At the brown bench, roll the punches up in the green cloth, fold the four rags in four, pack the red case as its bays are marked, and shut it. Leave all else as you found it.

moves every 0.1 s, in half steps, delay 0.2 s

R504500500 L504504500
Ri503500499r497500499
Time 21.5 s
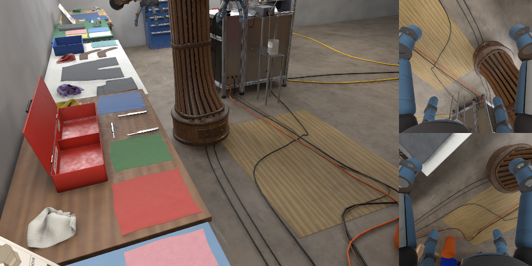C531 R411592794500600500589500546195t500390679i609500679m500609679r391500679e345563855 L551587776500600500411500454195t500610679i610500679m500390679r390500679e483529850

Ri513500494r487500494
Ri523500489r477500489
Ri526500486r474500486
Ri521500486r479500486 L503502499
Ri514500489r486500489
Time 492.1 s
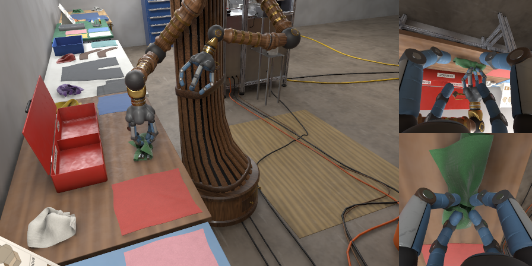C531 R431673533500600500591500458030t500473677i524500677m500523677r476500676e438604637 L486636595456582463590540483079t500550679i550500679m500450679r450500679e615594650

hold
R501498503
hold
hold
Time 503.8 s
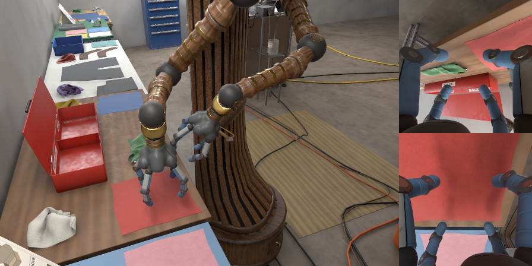C531 R461668447500600500591500459129t500426679i576501679m500574679r425500679e464603551 L484656493442581513542543420094t500557679i557500679m500443679r443500679e606577541

L591452513501468492500t500502500i503500500m500497500r497500500
L592454511501468492500t500507500i508500500m500493500r493500500e588474522
L590454510501466492500t500503500i503500500m500497500r497500500e581470522
L589452512503466493500t500507500i507500500m500493500r493500500
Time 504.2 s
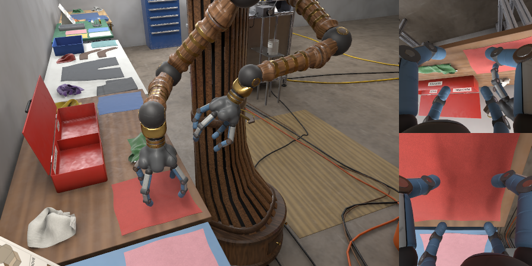C531 R461668447500600500591500459129t500426679i575500679m500574679r425500679e464603551 L504645494446584498564539434104t500562679i562500679m500438679r438500679e631573545

L589452512504466491500t500502500i503500500m500497500r497500500
L590454510502466490500t500507500i508500500m500492500r492500500
L582458509499470491500t500507500i507500500m500493500r493500500
L548474507500482496500
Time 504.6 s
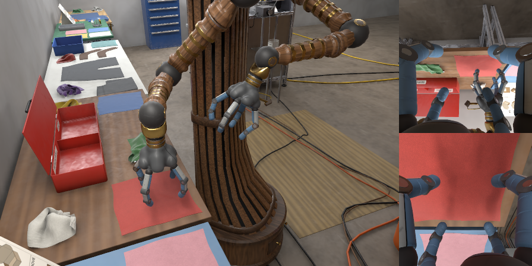C531 R462668447500600500591500459129t500426679i575500679m500574679r425500679e464603551 L524635496453587485581536453116t500568679i568500679m500432679r432500679e649568552

hold
hold
hold
hold
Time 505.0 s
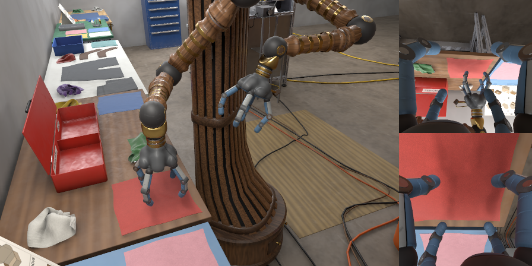C531 R462668447500600500591500459129t500426679i575500679m500574679r425500679e464603551 L533631497457588479587534463129t500575679i574500679m500426679r426500679e657566556

hold
L502498505
hold
hold
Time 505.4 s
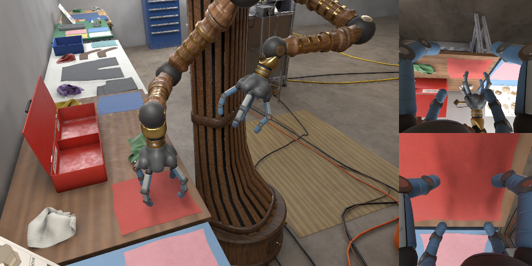C531 R461668447500600500591500459129t500426679i575500679m500574679r425500679e464603551 L533631496457588479587533463129t500575679i574500679m500426679r426500679e657565556

hold
B499501500
B496505500
B489512499
B481520499
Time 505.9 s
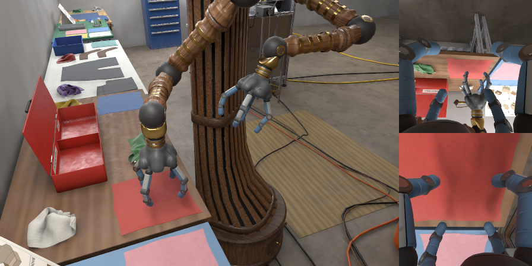C531 R461669447500600500591500459129t500426679i575500679m500574679r425500679e464603551 L533631497457588480587533463129t500575679i574500679m500426679r426500679e657565556

B474527499
B468534499
B463540498
B459544498
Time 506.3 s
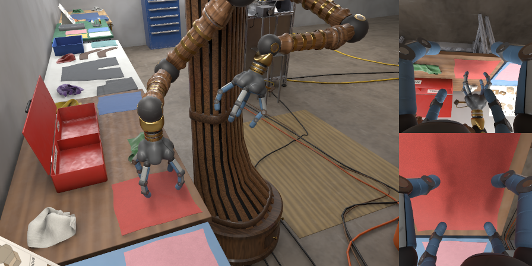C531 R457668460500600500591500459129t500426679i575500679m500574679r425500679e461603562 L529631509457588480586533462129t500575679i574500679m500426679r426500679e654565567

B457546498
B456548498
B455548498
B456547498
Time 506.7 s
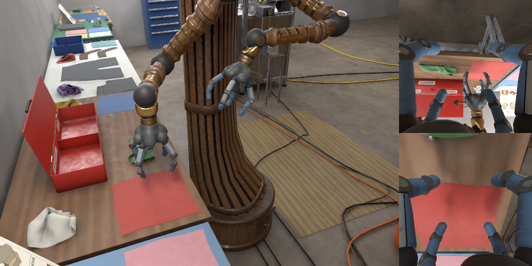C531 R449668486500600500591500459129t500426679i575500679m500574679r425500679e453603587 L521631535457588480586533462129t500575679i574500679m500426679r426500679e647565591

B459545498
B462541498
B466536498
B472530499
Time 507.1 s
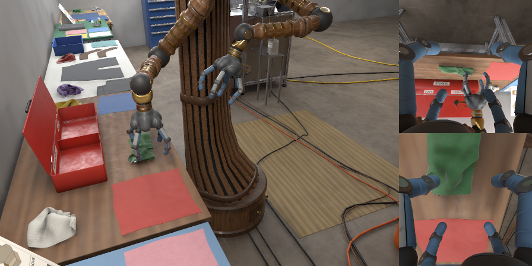C531 R441668513500600500591500458129t500426679i575500679m500574679r425500679e446603614 L513631562457588480586533461129t500575679i574500679m500426679r426500679e639565617

B479523499
B486515499
B493507499
hold
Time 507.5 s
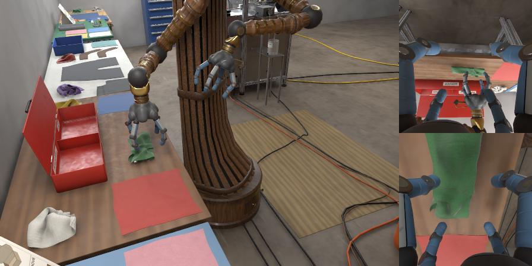C531 R436668530500600500591500458129t500426679i575500679m500574679r425500679e441603632 L508631579457588480586533461129t500575679i574500679m500426679r426500679e634565634

hold
hold
hold
hold
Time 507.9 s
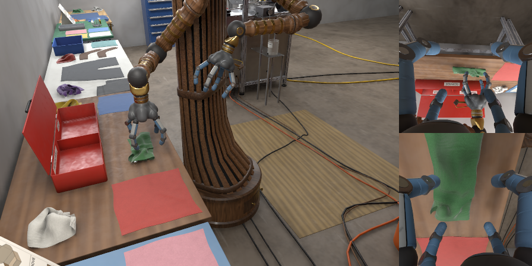C531 R436669530500600500591500458129t500426679i575500679m500574679r425500679e440603635 L508631579457588480586533461129t500575679i574500679m500426679r426500679e633565636

hold
hold
hold
R493498506501500498500t500501500i499500500m500499500r501500500
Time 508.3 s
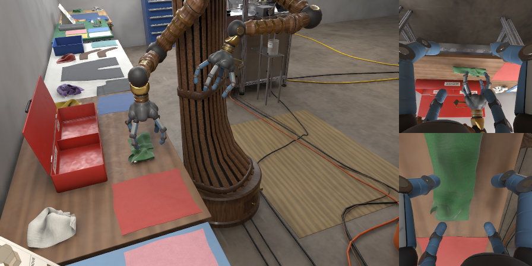C531 R436668531500600500591500458129t500426679i575500679m500574679r425500679e440603635 L508631580457588480586533461129t500575679i574500679m500426679r426500679e633565637

R488496515502498494500t500505500i495500500m500495500r505500500
R485496518502498494500
R485496518502498494500t500505500i495500500m500495500r505500500
R486498516502498494500t500505500i495500500m500495500r505500500
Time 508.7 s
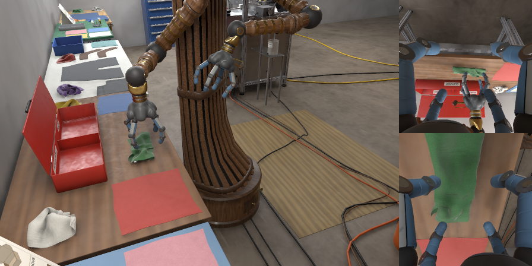C531 R434668533502600501591498458124t500428679i573500679m500572679r428500679e439602636 L508631579457588480586533461129t500575679i574500679m500426679r426500679e633565637

R486498516503498493500t500505500i495500500m500495500r505500500
R486498516503500493500t500505500i495500500m500495500r505500500
R486496516502500494500t500505500i495500500m500495500r505500500
R486496516502498494500t500505500i495500500m500495500r505500500
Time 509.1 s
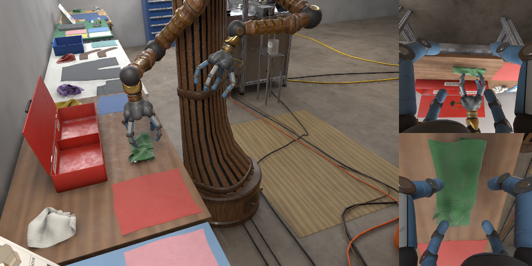C531 R431668536507600503591495459112t500435679i567500679m500566679r433500679e438600637 L508631579457588480586533461129t500575679i574500679m500426679r426500679e633565637

R486496516502498494500t500505500i495500500m500495500r505500500
R485498518502498494500t500505500i495500500m500495500r505500500
R485498518502498494500t500505500i495500500m500495500r505500500
R486496516502498494500t500505500i495500500m500495500r505500500
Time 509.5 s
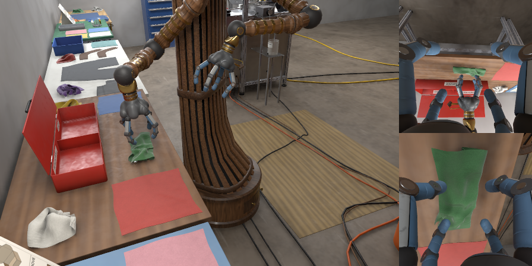C531 R428667539511599505591492460100t500441679i561500679m500560679r439500679e437599638 L508631579457588480586533461129t500575679i574500679m500426679r426500679e633565637

R486496516502500494500t500505500i494500500m500495500r505500500
R486498516502500494500t500505500i494500500m500495500r505500500
R486498516502498494500t500505500i494500500m500495500r505500500
R486498516502498494500t500504500i494500500m500495500r505500500
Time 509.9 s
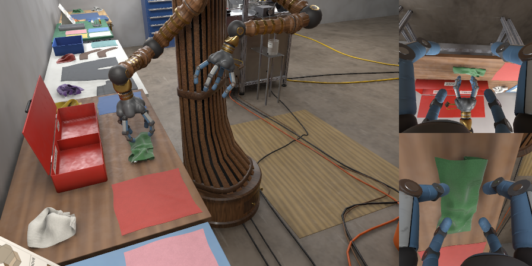C531 R425667542516599507591488461088t500447679i555500679m500554679r445500679e436597639 L508631579457588480586533461129t500575679i574500679m500426679r426500679e633565637

R486496516503498493500t500505500i494500500m500495500r505500500
R486496516503498493500t500504500i494500500m500495500r505500500
R486498516502498494500t500505500i494500500m500495500r505500500
R490504515t500503500m500495500r505500500
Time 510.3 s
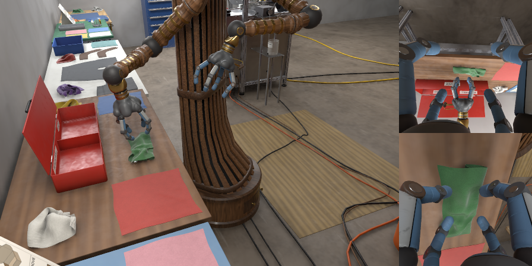C531 R422667545521597509591484462076t500453679i548500679m500549679r451500679e434596640 L508631579457588480586533461129t500575679i574500679m500426679r426500679e633565637

R489512517501500496500i497500499m500497499r503500499
R489514517t500506498i490500497m500490497r510500497
R490514515501498496500t500504500i496500500m500496500r504500500
R490514515
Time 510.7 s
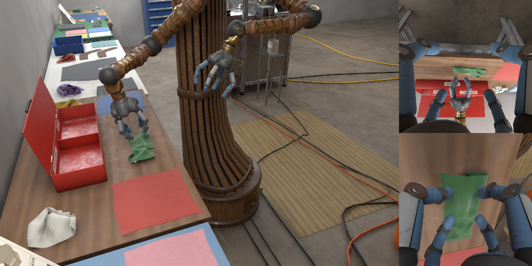C531 R419669548524597510591482462066t500457679i543500679m500543678r456500678e434595641 L508631579457588480586533461129t500575679i574500679m500426679r426500679e633565637

R489514517501498498500t500501500i499500500m500499500r500500501
R489512517501500498500t500506498i490500497m500491497r509500497
R492512516501500496500t500499500i500501500m500501500r500501500
R494516511t500503499i495500498m500495498r505500498
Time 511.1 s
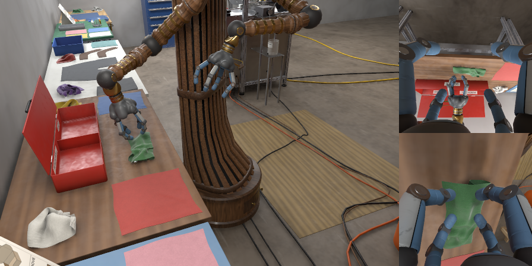C531 R417672552526596511591480464058t500462678i538500678m500539678r460500678e434595642 L508631579457588480586533461129t500575679i574500679m500426679r426500679e633565637

R498520506t500498502i504500502m500503502r498500502
R501522503t500502500i497500500m500497500r503500500
R502520501t500506498i491500497m500492497r508500497
Rt500499500i503500501m500502501r499500501
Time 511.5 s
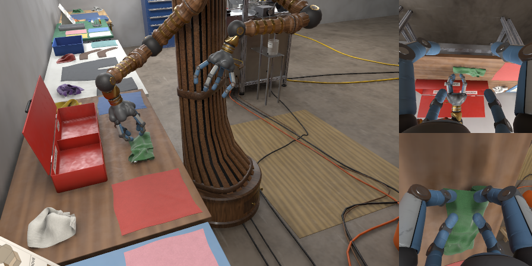C531 R416676553527595512591479463053t500463678i535500678m500536678r464500678e434595642 L508631579457588480586533461129t500575679i574500679m500426679r426500679e633565637

R499502502r496500502
hold
hold
R501498503
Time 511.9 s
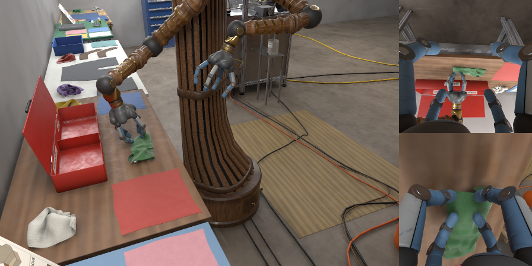C531 R416678553527596512591479463054t500463678i536500678m500536678r464500678e435596641 L508631579457588480586533461129t500575679i574500679m500426679r426500679e633565637

hold
R501502503
R501506503
R499510502
R499510502i499500500r501500500
R500506500i498500499m500498499r502500499
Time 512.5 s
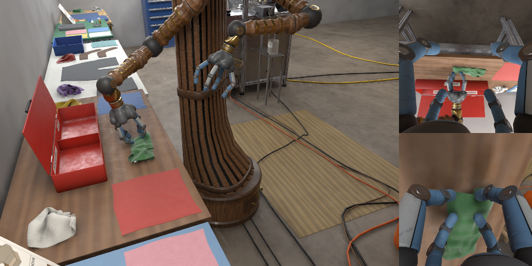C531 R416679553527596512591479463056t500462678i538500679m500538679r463500679e435596641 L508631579457588480586533461129t500575679i574500679m500426679r426500679e633565637

R500506500t500505499i491500497m500491497r509500497
Rt500510496i484500493m500483493r516500493
R498506499t500512495i481500492m500480492r518500492
Rt500509496r514500494
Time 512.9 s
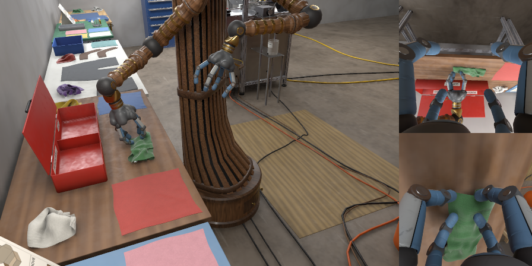C531 R416680553527596512591479463052t500464678i535500678m500536678r466500678e435596640 L508631580457588480586533461129t500575679i574500679m500426679r426500679e633565637

R497504501i492500497
R497504503t500503500m499493498r505500499
R495504502t500503500i497500500m499495499
R496504500499500504500i497500500m499496500r502501500
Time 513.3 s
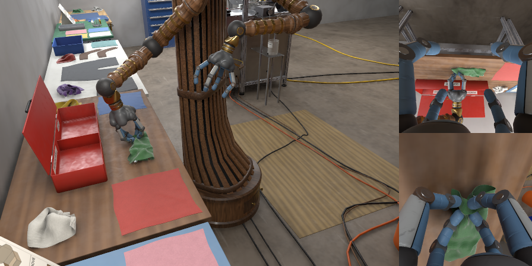C531 R416681553527595512591479464024t500477673i518500671m501520671r483500670e435596640 L508631579457588480586533461129t500575679i574500679m500426679r426500679e633565637

R498502499498500506500t500503500i496500500m499496500r503501500e508508501
R499500502497500507500t500503500i496500499m500496500r503500500
R499500502497500507500t500503500i496500499m500496499r504500499
R499500502497500507500t500503499i495500498m500495498r505500498
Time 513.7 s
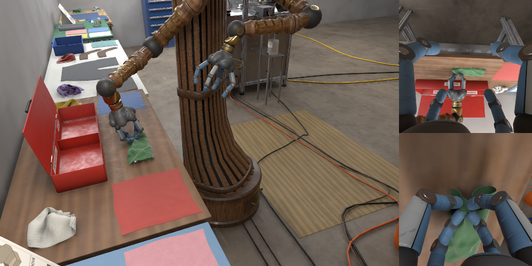C531 R415682552525596511591480464016t500480673i515500671m500515671r486500671e436597640 L508631579457588480586533461129t500575679i574500679m500426679r426500679e633565637

R497502501497500507500t500499502i500501502m500501502r499501502
R497502501495500507500t500495504i505501504m500505504r495501504
R498502499495500509500t500496503i504501503
R500502500497500507500t500498502i502501501m500502502r498500502
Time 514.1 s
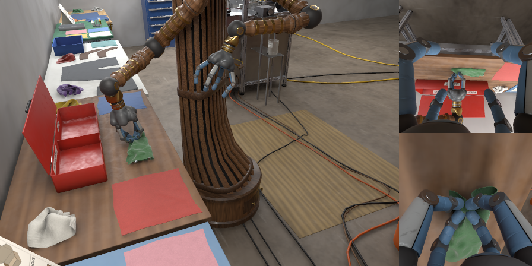C531 R414682552520598509592485464012t500483673i514499672m500514671r487499672e437598642 L508631579457588480586533461129t500575679i574500679m500426679r426500679e633565637

R499504502498500506500t500500501i498500499m500498500r502500500
R497504501498500506500t500501500i495500498m500496498r505500498
R498504499498500506500t500502499i493500497m500494497r507500497
R498502499496500505500t500503499i492500496m500493496r508500496
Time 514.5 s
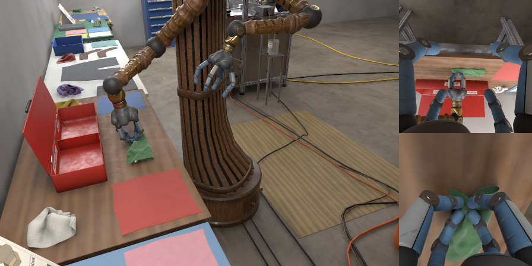C531 R414682552515599507593489464015t500482674i517500674m500516674r484500674e438598644 L508631579457588480586533461129t500575679i574500679m500426679r426500679e633565637

R497502501496500505500t500504499i491501496m500492496r508500496
Rt500504498i491501495m500491495r509500495
R497502501499500504500t500504498i491501495
R498502499498500506500i491501495m500490495
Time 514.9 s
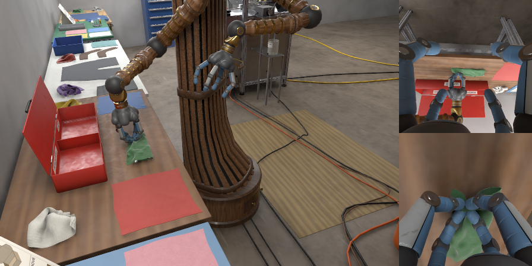C531 R413683552511599505593492465009t500485674i513499673m500514673r487500673e439598646 L508631579457588480586533461129t500575679i574500679m500426679r426500679e633565637

R498502499498500506500r509500495
R499502502499500504500
R499502502t500504498
hold
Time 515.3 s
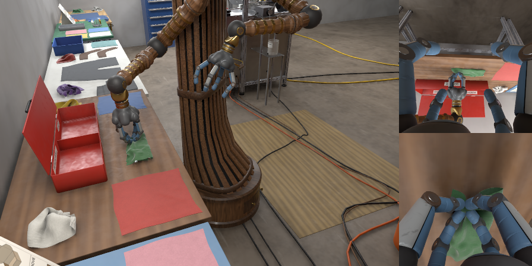C531 R413683551507600504593494465009t500485674i513499673m500513673r487500673e440598647 L508631579457588480586533461129t500575679i574500679m500426679r426500679e633565637

R499502502
hold
R501496503499500502500i490501495
R505486504499502504500
R506480507497502503500r510501495
R506476507497502503500t500501500i496502498m500496498r504501498
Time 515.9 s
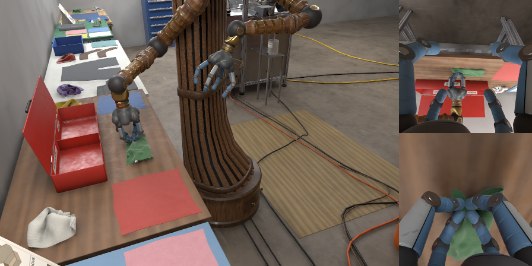C531 R412682551506600503594496465009t500485674i513498674m500513673r487499673e440598648 L508631579457588480586533461129t500575679i574500679m500426679r426500679e633565637

R508472507498502506500t500497502i501502501m500501501r499501501
R512468509497504507500t500498502m500500501r500501501
R514466507497502507500
R516466508497502507500i499501500
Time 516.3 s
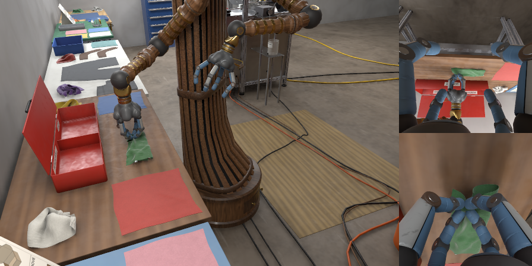C531 R414677552503600501593498463010t500484675i513498674m500514674r487499674e441598651 L508631579457588480586533461129t500575679i574500679m500426679r426500679e633565637

R510476508498502506500t500501500m500498499r502500499
R505488504i498501499
Rt500501500
R499500502t500501500m500497499r502500499
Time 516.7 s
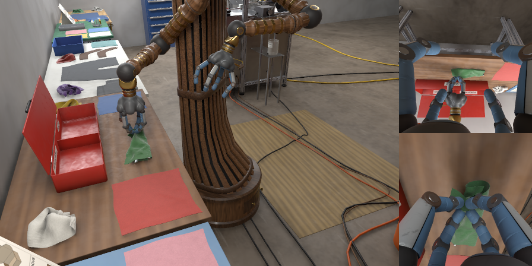C531 R417671553497600499592502462012t500483676i514499675m500515675r487500675e443597656 L508631579457588480586533461129t500575679i574500679m500426679r426500679e633565637

hold
hold
Rt500501500i498501499
Rr503501499
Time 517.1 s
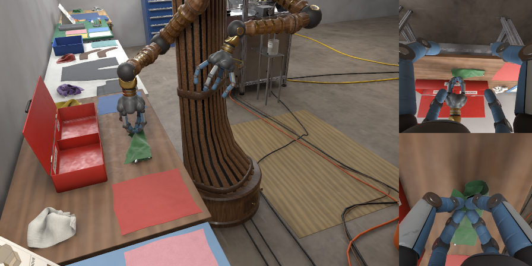C531 R417671553497600499592502462010t500484676i513499675m500514675r487499675e443597656 L508631579457588480586533461129t500575679i574500679m500426679r426500679e633565637

Re489490500
Ri497501499m500497499e476476502
Re470470501
Rt500501499e470468500
R505492504499500502500m500496499
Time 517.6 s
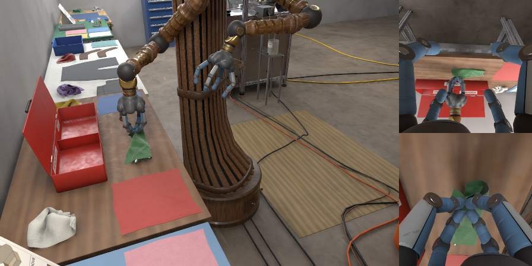C531 R417671554497600499592502461010t500485676i513499675m500514675r487500675e441594656 L508631579457588480586533461129t500575679i574500679m500426679r426500679e633565637

R518482509496502505500e511502515
R529474515495504507500e523510524
R530470518496504509500e519504524
R530470516496502509500e514500520
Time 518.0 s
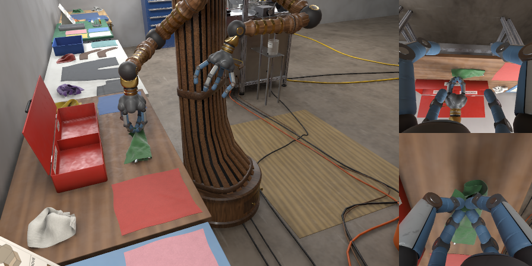C531 R418669554495600498592504461010t500485676i513499675m500514676r487499676e439591658 L508631579457588480586533461129t500575679i574500679m500426679r426500679e633565637

R529472515497502507500
R529476515497502507500e504490518
R530484516497502507500e490474520
R532492516497500507500e478462518
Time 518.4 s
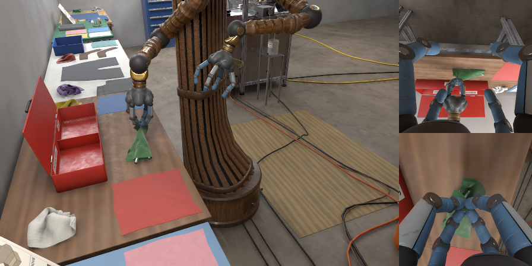C531 R425663557488599495591509459010t500485676i513499675m500514676r487499676e443591664 L508631579457588480586533461129t500575679i574500679m500426679r426500679e633565636

R532494518497500507500t500502499i496501498m500495497r505501498e475458516
R532494518497500507500t500503499i494501497m500493496r507501497e474458512
R533494519497500507500t500505498i492501496m500491495r508500496e474458507
R534500517497500507500t500506497i490502494m500489493r510500494e481468506
